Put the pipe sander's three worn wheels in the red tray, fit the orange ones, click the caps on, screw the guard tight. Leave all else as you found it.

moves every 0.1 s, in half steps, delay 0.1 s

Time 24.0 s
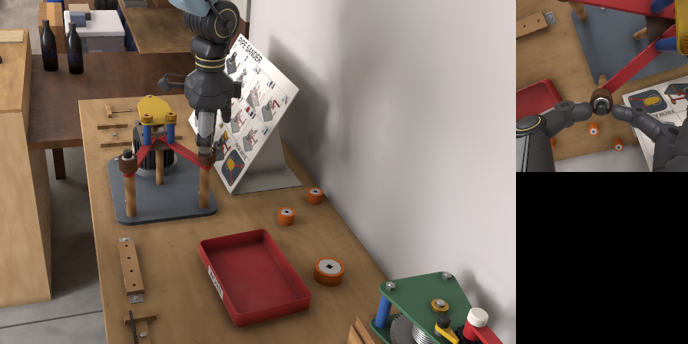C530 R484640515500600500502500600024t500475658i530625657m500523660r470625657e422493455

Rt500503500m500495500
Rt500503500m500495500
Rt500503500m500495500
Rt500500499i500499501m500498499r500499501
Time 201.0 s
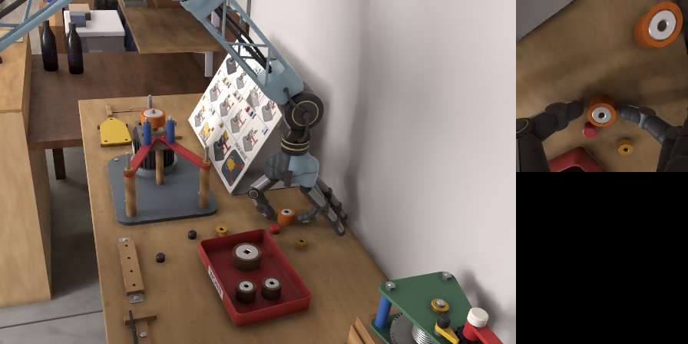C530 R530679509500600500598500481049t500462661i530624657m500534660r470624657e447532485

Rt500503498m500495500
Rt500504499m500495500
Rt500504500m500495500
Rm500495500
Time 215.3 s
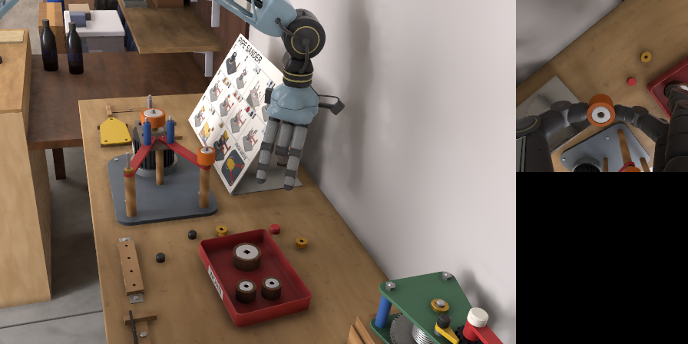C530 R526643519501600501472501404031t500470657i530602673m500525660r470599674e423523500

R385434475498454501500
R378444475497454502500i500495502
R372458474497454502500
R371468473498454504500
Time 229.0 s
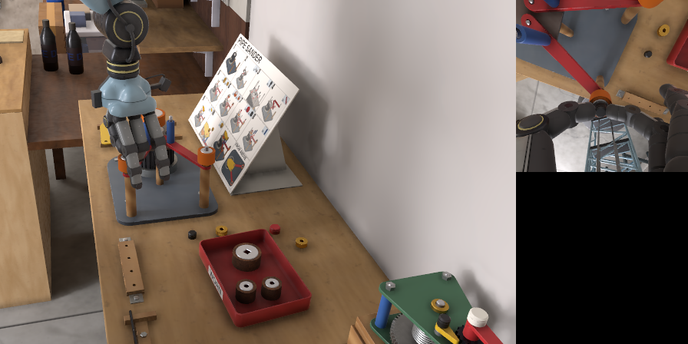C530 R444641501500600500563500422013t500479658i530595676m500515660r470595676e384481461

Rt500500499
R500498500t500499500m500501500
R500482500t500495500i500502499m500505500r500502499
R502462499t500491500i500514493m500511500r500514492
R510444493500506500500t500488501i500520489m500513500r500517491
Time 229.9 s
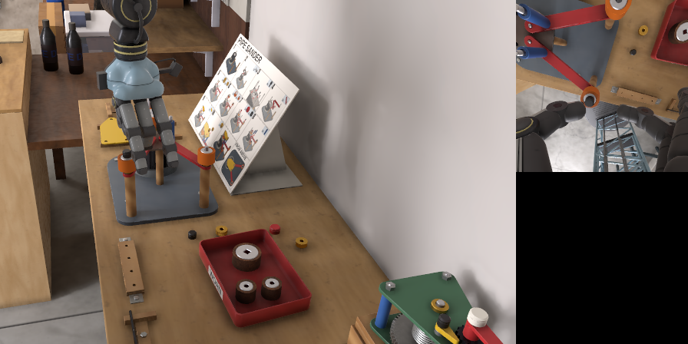C530 R451631496500600501550501413047t500463660i530618662m500533661r470619662e381478454

R584574449499556498500t500488514i500504496m500511515r500503497
R573584451499558498500t500489509m500511511r500503497
R568590455501558497500t500489505m500510506r500505496
R563594461501552497500t500489501m500510502
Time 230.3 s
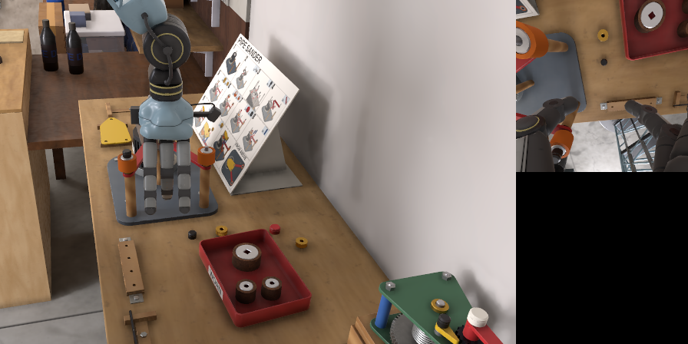C530 R468647486499600500512500401077t500449675i530624657m500548677r470620661e395486467

R551590468501544497500t500489500m500511501r500503497
R533574478499532498500t500493499m500508500r500504496
R518556488499520498500t500498499
R507530496r500503497
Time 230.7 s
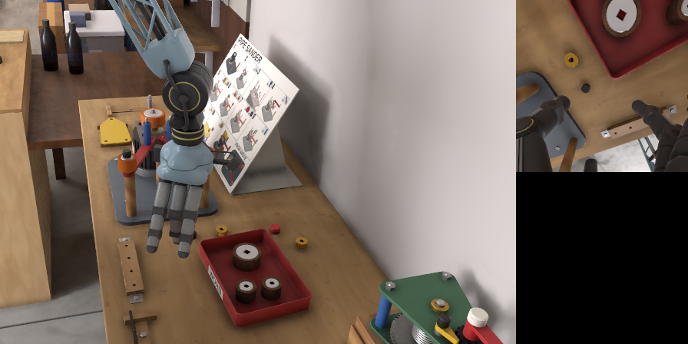C530 R477664480499600500483499401100t500437676i530624657m500559679r470621661e412498478

R502510499502502499500
hold
Rr500503497
R498502501500498500500t500499500r500503497
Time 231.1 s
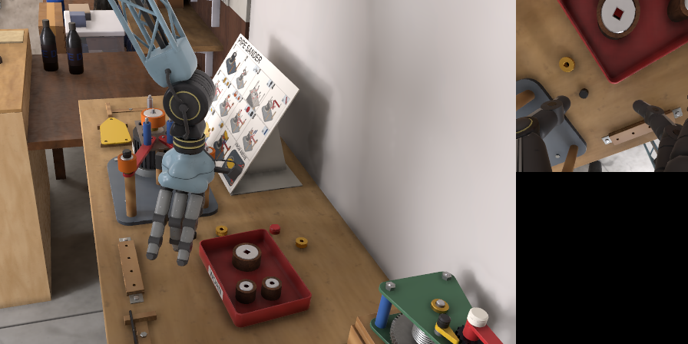C530 R478667480500600500481500402099t500438676i530624657m500560678r470619662e415500479

R501512502500490500500
R501524502500484500500r500503497
R501534502500488500500r500503497
R500534500500494500500r500503497
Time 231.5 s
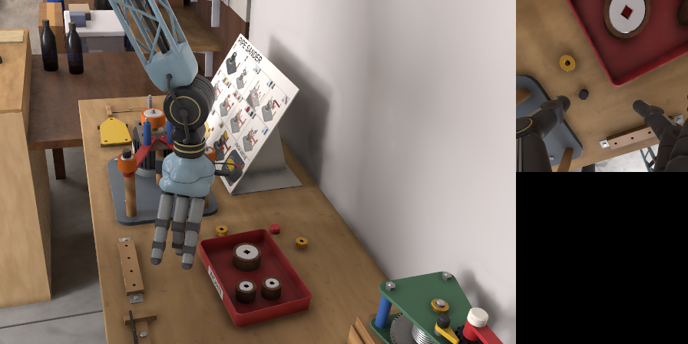C530 R478670480500600500488500401100t500437676i530624657m500560678r470617663e417502479

R500528500r500504496
R500520500
R500510500r500506495
hold
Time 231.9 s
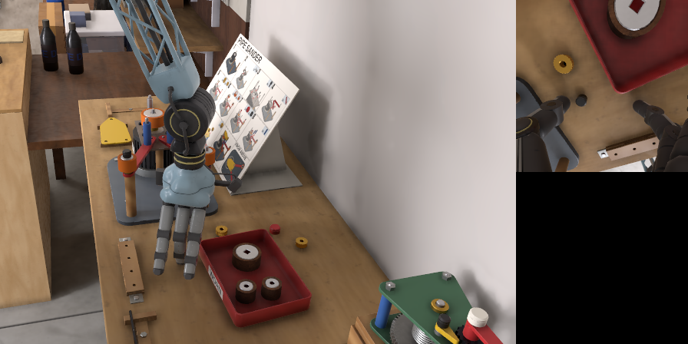C530 R478675480500600500490500401100t500437676i530624657m500560678r470615665e422505480

R500500500
Rr500505496
Rt500502500m500499500r500507494
R499500496t500505500m500495500
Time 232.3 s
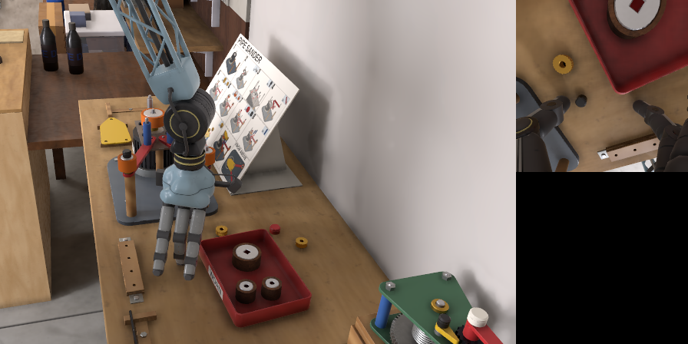C530 R478676480500600500490500401100t500437676i530624657m500560678r470619662e422505480

R498500494t500509500m500492500
R499500491t500511500m500489500
R500498493t500509500m500495500
R500498493m500495500
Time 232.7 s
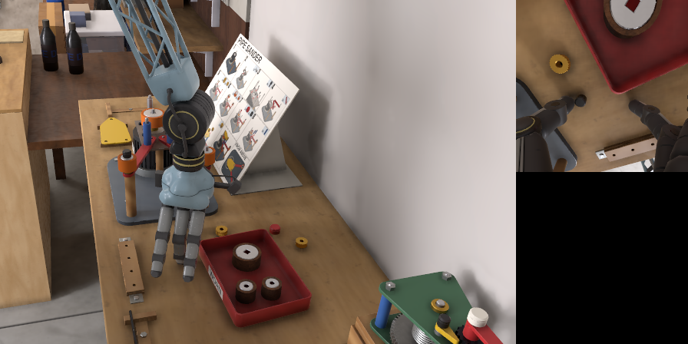C530 R478676479500600500490500401083t500446676i530624657m500552678r470624657e423505479

R500498493t500499500m500493499
R499492498t500506500i500497503m500481498r500497502
R499482506t500502500i500501500m500499500r500500499
R500474507r500501499
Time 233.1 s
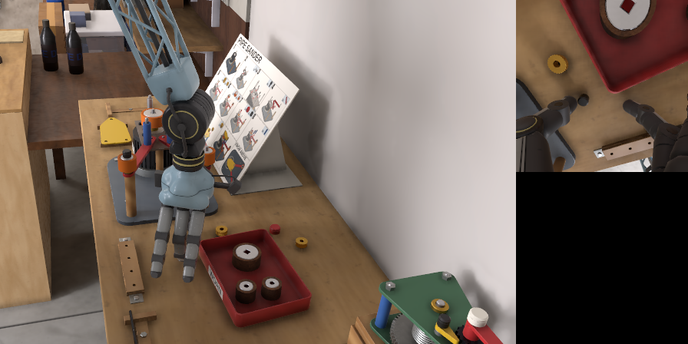C530 R478674478500600500490500401067t500450676i530623658m500540677r470623659e422504479

R499474503
R500482500
hold
hold
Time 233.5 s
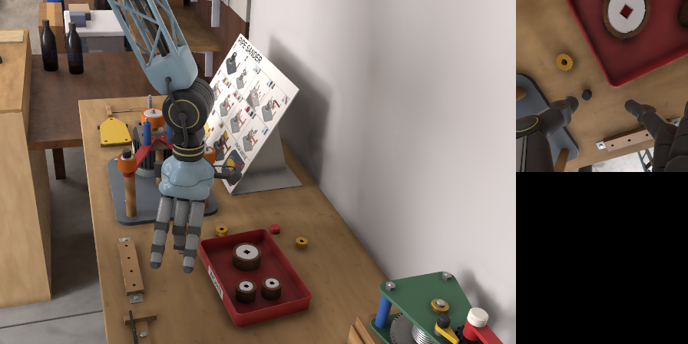C530 R478670479500600500490500401073t500451676i530625657m500547678r470625657e418502478

hold
R501486502500502500500t500504496m500496496
R502474506500504500500t500507490m500493490
R501482519500508500500t500510486m500490486
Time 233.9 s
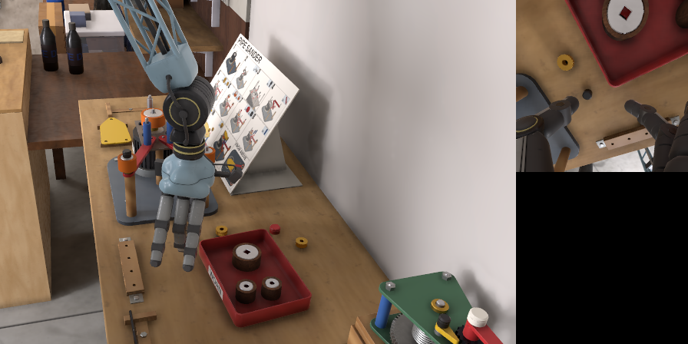C530 R478668479500600500489500401069t500453674i530625657m500545676r470625657e418501478

R503506529499512498500t500510485m500490486
R504526528500510500500t500510490m500490491
R502530518500506500500m500490496
R502520506m500496499
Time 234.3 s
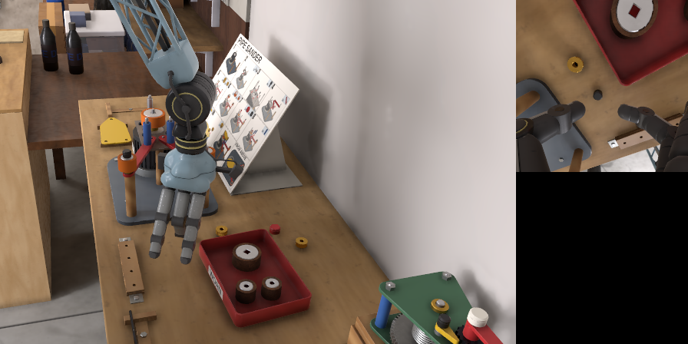C530 R478670484500600500482500402043t500465659i530625657m500532661r470625657e416503482

Rt500502500m500497500
Rt500503501m500497500
Rt500494505m500497499
R500502500t500503501m500499500
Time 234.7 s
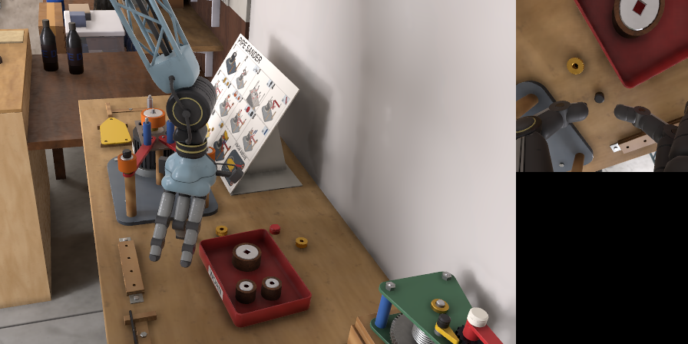C530 R478672485500600500482500402034t500469658i530625657m500527660r470625657e417504483

R501516504t500502499m500498499
R503530508t500508496i500497502m500491497r500496503
R502538506t500512494i500494505m500483492r500493506
R499536503t500501500i500500499m500500501r500501499
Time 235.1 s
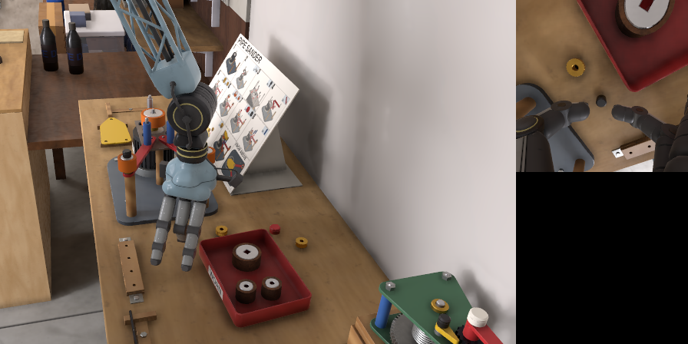C530 R479676486500600500482500402026t500472657i530623658m500521658r470623659e419506484

R500522500i500503498m500505503
Rt500498503m500509505
Rm500509506
Rt500501500m500509506
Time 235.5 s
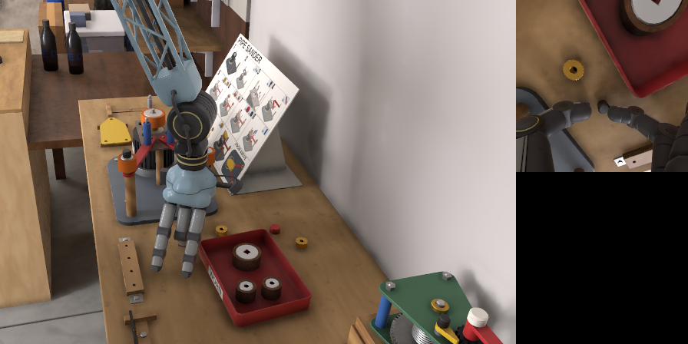C530 R479679486500600500482500402022t500473658i530625657m500519656r470624657e422509485

Rm500508506
hold
Rm500499500
Rt500503500m500496498
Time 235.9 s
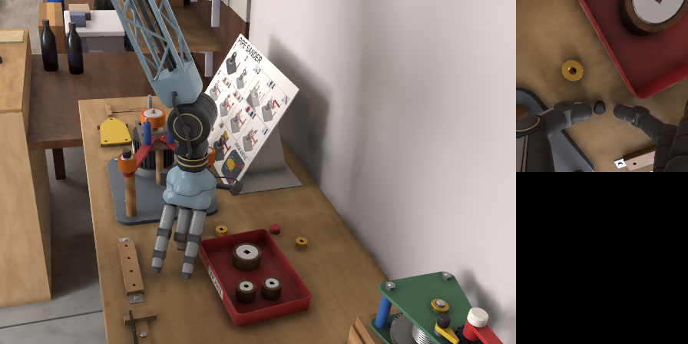C530 R479680486500600500482500402030t500474658i530625657m500527662r470625657e423510485

R499504503t500506500m500493498
R501508504t500505500m500493499
hold
Rt500502500m500495500
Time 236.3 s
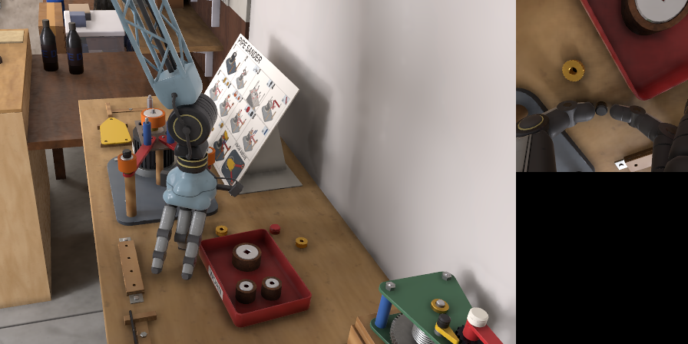C530 R479681486500600500482500402019t500478658i530625657m500520660r470625657e423510486

Rt500502500m500495500
Rt500503500m500495500
Rt500500499m500498499r500499501
Rt500501498i500497503m500496497r500495504
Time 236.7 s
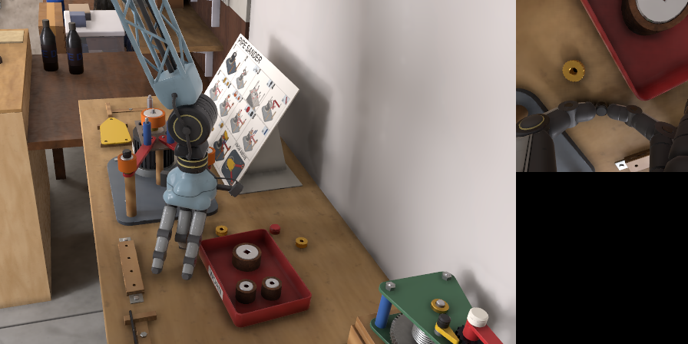C530 R479681487500600500482500402014t500479658i530625657m500517661r470625657e423510486

R500500500500502500500t500503497i500493506m500493495r500493506
Ri500492506r500493506
R500494500t500505498i500492506m500493497r500492506
R500486500i500492506r500492506
